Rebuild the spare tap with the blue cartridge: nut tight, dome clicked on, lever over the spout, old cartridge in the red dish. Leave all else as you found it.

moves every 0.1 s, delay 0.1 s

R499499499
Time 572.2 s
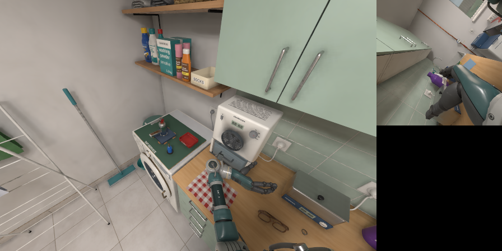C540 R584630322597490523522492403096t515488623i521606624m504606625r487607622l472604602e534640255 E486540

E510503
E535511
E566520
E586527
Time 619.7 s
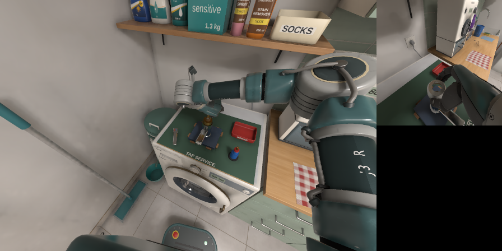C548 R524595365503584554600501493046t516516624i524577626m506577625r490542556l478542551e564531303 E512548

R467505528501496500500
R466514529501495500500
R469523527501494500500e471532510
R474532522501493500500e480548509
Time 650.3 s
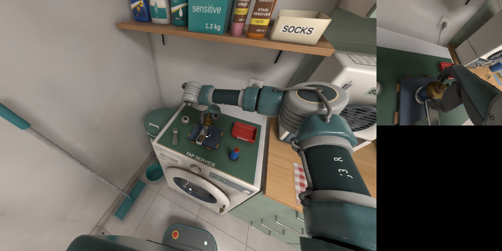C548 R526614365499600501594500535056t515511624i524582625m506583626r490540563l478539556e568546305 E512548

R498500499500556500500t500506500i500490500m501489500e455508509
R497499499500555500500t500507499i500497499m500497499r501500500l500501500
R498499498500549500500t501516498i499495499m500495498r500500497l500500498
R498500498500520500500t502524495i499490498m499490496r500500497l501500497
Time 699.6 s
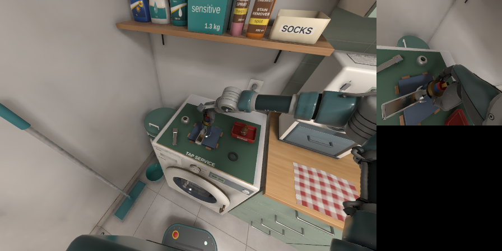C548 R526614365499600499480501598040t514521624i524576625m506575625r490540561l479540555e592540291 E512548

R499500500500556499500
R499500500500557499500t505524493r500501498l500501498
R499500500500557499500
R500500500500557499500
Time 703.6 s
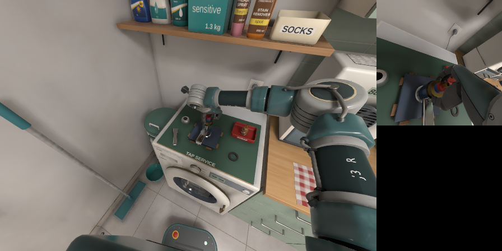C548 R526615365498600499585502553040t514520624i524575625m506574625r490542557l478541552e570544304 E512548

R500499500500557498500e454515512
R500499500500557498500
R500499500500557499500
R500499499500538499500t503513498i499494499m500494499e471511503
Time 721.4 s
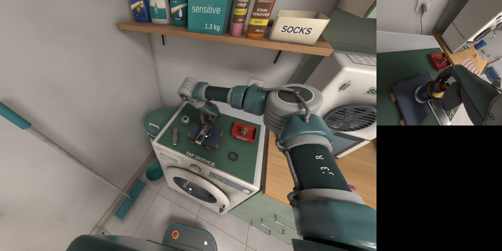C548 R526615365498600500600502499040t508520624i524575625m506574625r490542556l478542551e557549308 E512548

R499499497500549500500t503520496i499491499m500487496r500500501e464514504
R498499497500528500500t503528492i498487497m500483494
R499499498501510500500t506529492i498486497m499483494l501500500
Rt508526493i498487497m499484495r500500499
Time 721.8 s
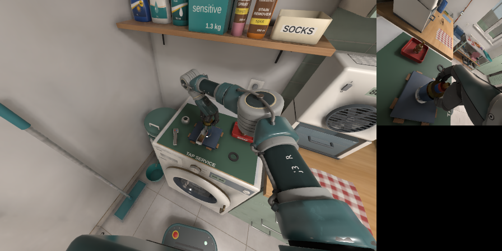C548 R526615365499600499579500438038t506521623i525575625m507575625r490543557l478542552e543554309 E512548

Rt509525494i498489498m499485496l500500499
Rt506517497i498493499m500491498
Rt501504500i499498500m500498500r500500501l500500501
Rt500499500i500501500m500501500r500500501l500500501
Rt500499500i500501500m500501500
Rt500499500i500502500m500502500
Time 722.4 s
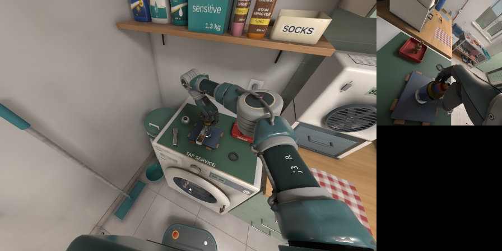C548 R526615365499600500578501437041t505519624i525576625m506576625r490543557l478542552e544554309 E512548

Rt500498500i500502500m500502500
Rt503492500i499507500m500506500r500500502l501500501
Rt506492501r500500503l500500501
Rt507495501i499503500r500498506l501498504
Rt506498500l500499503
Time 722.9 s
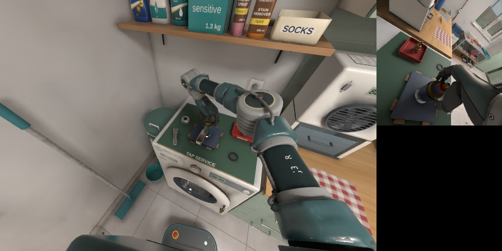C548 R526615365499600500578501437054t508513624i525582626m507581625r490543559l478542553e544554309 E512548

R500499499500497500500t504500500r500500502l501497504
R500499499500490500500r500500502l501498503
R500499499500479500500e513499500
R500499499500463500500r500499503
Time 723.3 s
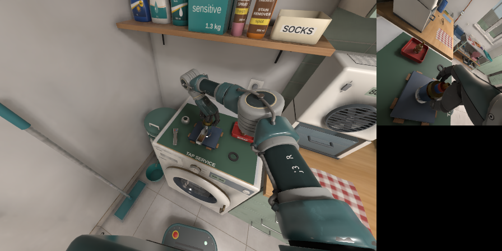C548 R526615365499600500582501442056t514511624i524582626m507582625r490541563l479538558e545553309 E512548

R500500499500451500500l500501501e533481494
R500499498500446500500
R500500498500445500500
R500500499500445500500e542489487
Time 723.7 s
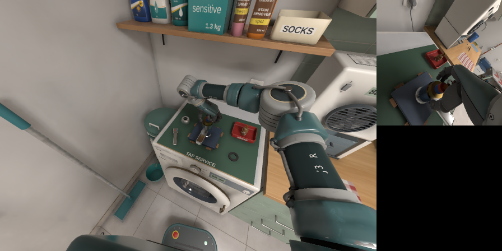C548 R526615365499600500600501505056t514511624i524582626m507582625r490540566l479539559e558546307 E512548

R499499499500452500500
R498499498500472501500
hold
hold
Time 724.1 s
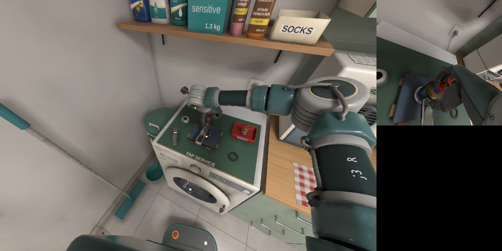C548 R526615365499600499576501565056t515511624i524582626m507582625r490540566l479539559e572542303 E512548

Rt500504500i499496500m500496500
Rt500510500i499490500m500490500
Rt501506500i499497500m500497500r500500499
Rt501500500i500499500m500499500
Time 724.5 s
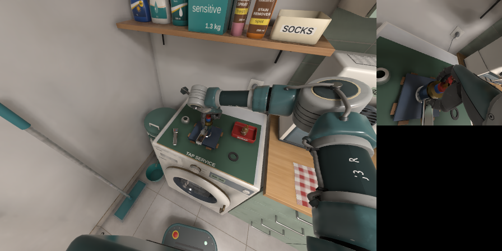C548 R526615365499600499575502566047t515515624i524578626m506578625r490540566l479539559e573542302 E512548

Rt501510498i500494499m500494498
Rt502527494i499485497m499486496r500500497l500500498
Rt504540486i498478494m499480493
Rt504540485m499481493r500500497l501500497
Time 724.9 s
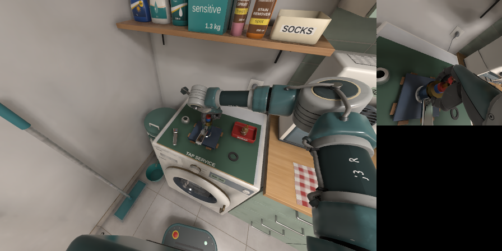C548 R526615365498600499575502566040t516519624i524574625m506574625r490540564l479539558e572542302 E512548

Rt504541485i498477494m500480493r500500497
Rt503539486i498478495l501501498
R499499500500502499500t502536487i498480495m500482494r500500497l500500498
R499500500500510499500t502531491i498483496m500485496l500500498
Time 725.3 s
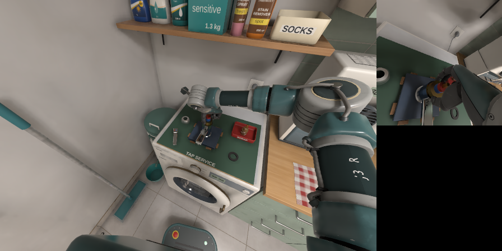C548 R526615365498600499576502565039t516519624i525574625m506573625r491540561l479540555e572542302 E512548

R499500500500521500500t501524494i498487497m500489497r500500497l500500498
R499500499500537500500t503518496i498490498m500491498l500501498
R500500499500550499500t506513498i497493499m500493498r499501498l500501498
R499500499500555499500t510510499i497495499m499495499
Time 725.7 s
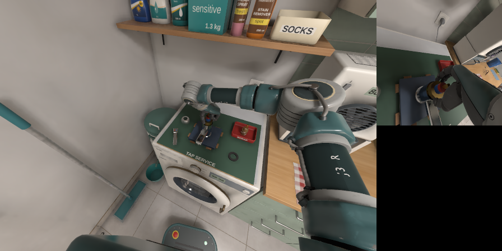C548 R526615365499600499596502529039t508520624i525573625m507573625r491540558l479540552e565544305 E512548

R498499501500556500500t513510499r500501499l500501499
R498499501500556500500t512514498i499493499m499495499r500502499
R498500499500549499500t508522495i499489498m500491497e461513504
R498500497500528499500t504530492i498485497m500485495
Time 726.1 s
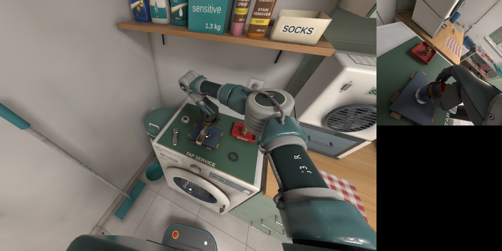C548 R526615365499600499586501450040t517519624i524573625m506575626r490542556l478541551e549553309 E512548

Rt504531491i498484496m500483494
Ri497484496
R498499497t507529492i497485497m499484495
R498499497500502501500t507526493i497487497m499486496
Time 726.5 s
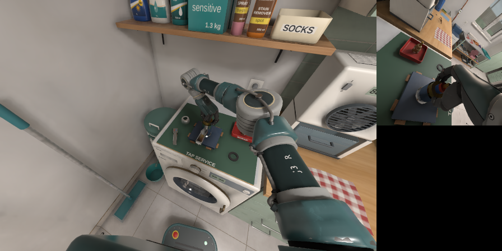C548 R526615365499600500578500437039t514519624i525573625m507574625r490542556l478541551e543553309 E512548

R498499498500507501500t507524494i497488497m499487496e491500500
R498499498500512500500t507521495i497489497m499488496
R498499497500514500500t508519496i497490498m499489497
R498499497500512500500t510518496i497490498
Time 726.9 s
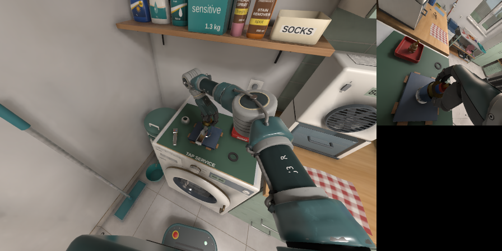C548 R526616365499600500570501428040t512519624i525573625m506575625r490543556l478541551e541554309 E512548

R499499498500507500500t510519496
Rt509520496i498488498
Rt509521495i497487497e492498499
Rt509522495i497486497
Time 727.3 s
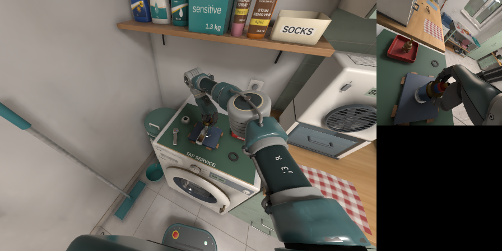C548 R525616365499600499564500423040t514519624i524574626m505573625r490543556l478541551e538555310 E512548

hold
Rt509523495m500489497
Rt506515497i498491498m500493498
Rt502504500i500498500m500498500
Rt500499500i500501500m500501500
Rt501499500i500501500m500501500
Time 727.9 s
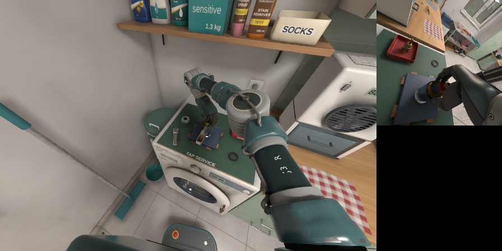C548 R526616365499600499563500423041t513518624i524575626m505574626r490543556l478541551e538554310 E512548

Rt501498500i500502500m500502500
Rt501498500i500502500m500502500
Rt501494500i500506500m500507500r500499502l500499501
Rt501493500i500507500m501509500r500497503l501497503
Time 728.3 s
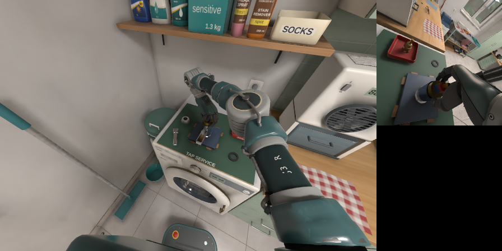C548 R526616365499600499563500422047t514516624i524578626m505577626r490542556l478541551e538554309 E512548

Rm501506500r500499506l500498505
Rr500499504l500499503
Rl500500502
Rr500500502l501500502
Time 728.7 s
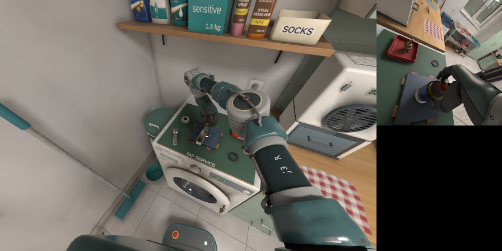C548 R526616365499600499563500423060t514509624i524584626m506584626r490540562l478539556e538554309 E512548

Rr500500502
Rr500500502l501500502
R500497498t501496500i500504500m500504500r500500502l500500502
R500489498t501495500i500505500m500505500r500500502
R500480498502497499500t500496500e504482500
R499471497504492498500e513475499
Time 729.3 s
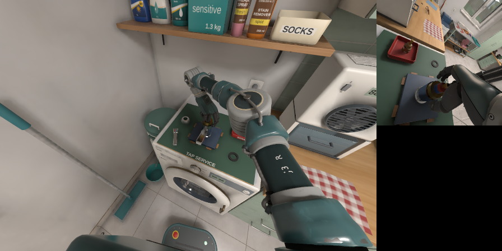C548 R526614365499600500563500423066t515506624i524588626m506587626r490540565l479539559e538553309 E512548

R498466497506489498500e518475498
R495465499508487498500e516479498
R491469503509486497500e508484498
R484477508508485497500e497493499
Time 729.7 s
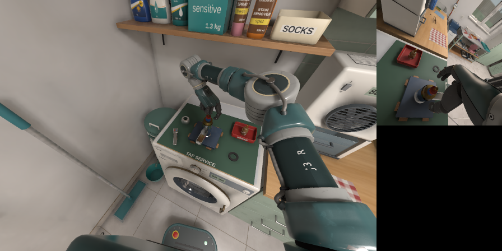C548 R525600365501600509574505433069t515505624i524589626m506589626r490540566l479539559e546541308 E512548

R477486513508485497500e485498501
R471496517508485496500e476504501
R469505518509485496500e475511502
R472514515509485497500e483515502
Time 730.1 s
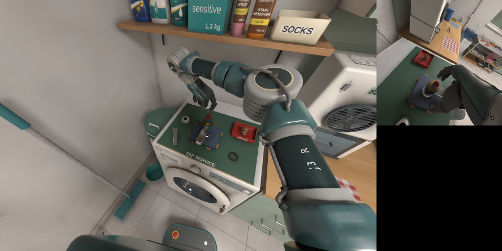C548 R516593372503598521588508453069t515505624i524589626m506589626r490540566l479539559e541539308 E512548

R478521513509485498500e492518502
R483528510509485497500e498523502
R486532507509485497500e504528502
R487535505509485497500
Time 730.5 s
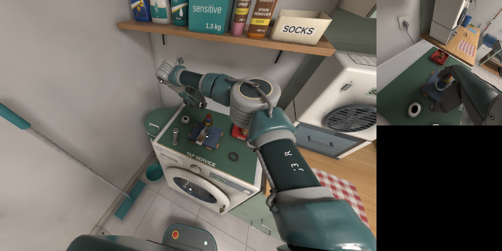C548 R507602379501594534596508475069t515505624i524589626m506589626r490540566l479539559e537547309 E512548

R489538505508485498500
R489540505508485498500e507544498
R489538505509486497500e506549496
R490537505509487497500e502537495
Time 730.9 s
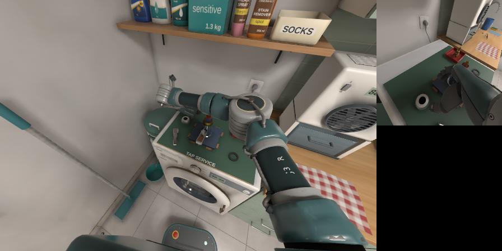C548 R501618382495589545600506498069t515505624i524589626m506589626r490540566l479539559e540560309 E512548

R491531506507488498500e500528495
R494524505504492499500e499521495
R497516504502496499500e495513497
hold
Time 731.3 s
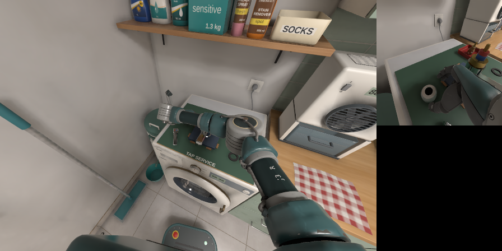C548 R497632385490585552599502515069t515505624i524589626m506589626r490540566l479539559e540573307 E512548

R499501499501500500500
R500499499
hold
R500502500
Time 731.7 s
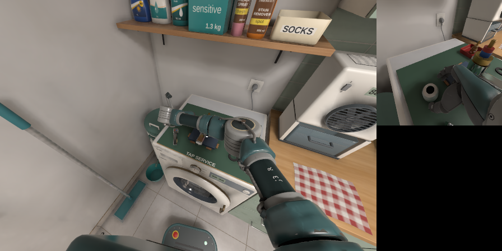C548 R497634386490584553599501516069t515505624i524589626m506589626r490540566l479539559e539575307 E512548

R499507503
R498513506
R497516508
R498515509
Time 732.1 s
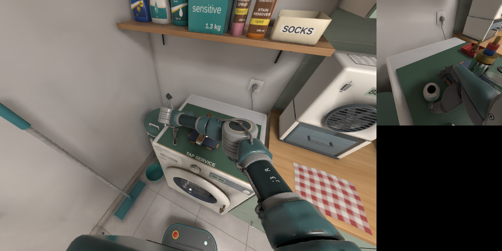C548 R497637388490584553599501516069t515505624i524589626m506589626r490540566l479539559e537576306 E512548

R499512507
R500509504
R500504501
hold
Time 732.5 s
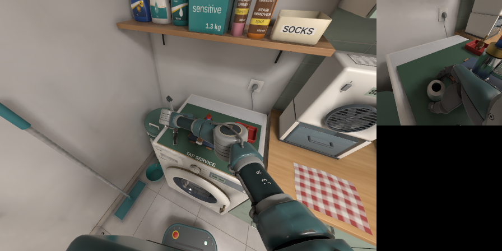C548 R496643391490584553599501516069t515505624i524589626m506589626r490540566l479539559e531579305 E512548

Rt500502500m500499500
Rt500507500i500494500m500493500
Rt500513500i500489500m500488500
Rt500512500i500489500m500488500
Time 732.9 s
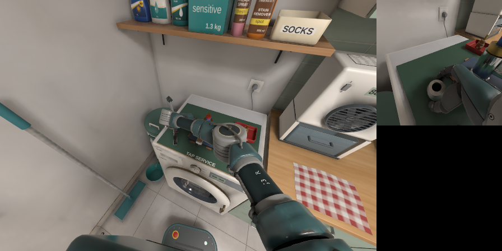C548 R496643391490584553599501516061t515509624i524585626m506585626r490540566l479539559e531579305 E512548

Rt500511500i500489500m500489500
Rt500501500i499499500m500498499
Rt501516497i499494498m500493497r500500498l500501499
Rt502531492i498487497m500487495r500500497l501500497
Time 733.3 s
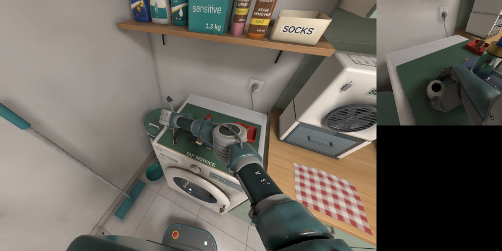C548 R496643391490584553599501516050t515513625i524578626m506578626r490540566l479539559e531579305 E512548

Rt503537489i498483496m499483494r500500497l501501497
Rt503535490i498482497r500500497
Rt503537489i498480496m500480494r500500497l501500498
Rr500500497l500500498
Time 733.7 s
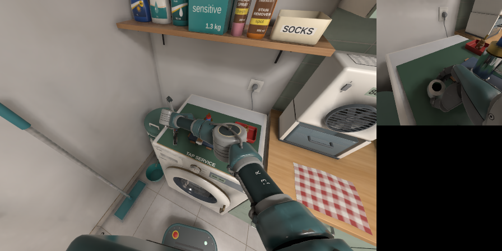C548 R496643391490584553599501516046t515516624i523578625m505577625r490540562l479540556e531579305 E512548

Ri499480496r500500497l500500498
hold
Rr500501498l500501498
hold
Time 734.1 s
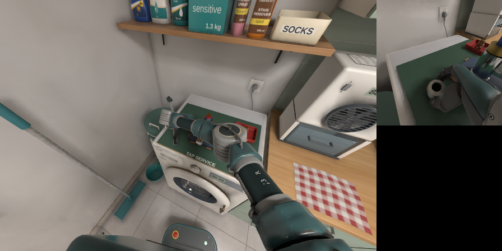C548 R496643391490584553599501516046t515516624i525578625m507577625r491541558l479540553e531579305 E512548

hold
R500500499r499501499l500501499
hold
hold
R501492499m499481495r500501499
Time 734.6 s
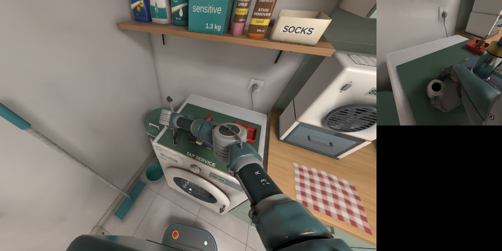C548 R496643392490584553599501516046t515516624i525578625m507577625r490542557l478542552e531579305 E512548

R501484498
R504478495500502500500
R508474492
R513467487500503499500
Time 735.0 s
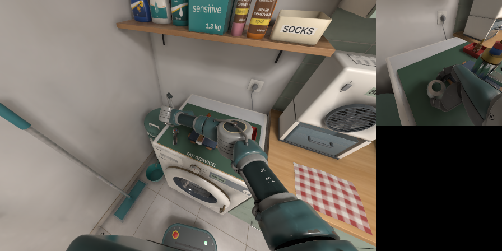C548 R498636390491584554599501515046t515516624i524578625m506577625r490542556l478542551e534576306 E512548

R517461483500505499500
R519457481499505500500
R519455481499505500500
R519454481500505500500e525471501
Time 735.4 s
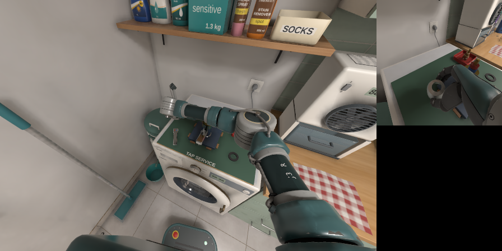C548 R505619383495584554600501508046t515516624i524578625m506577625r490542556l478542551e546568308 E512548

R519454481500506499500e521462500
R520455481500506499500
R521457480499506500500
R524467476499506500500e519450492
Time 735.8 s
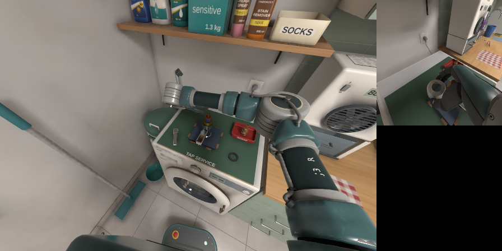C548 R514600375499584554600500500046t515516624i524578625m506577625r490542556l478542551e557554308 E512548

R527481473500506499500e518444489
R525500475500506499500e517473491
R518517482499504500500e514501496
R510525491
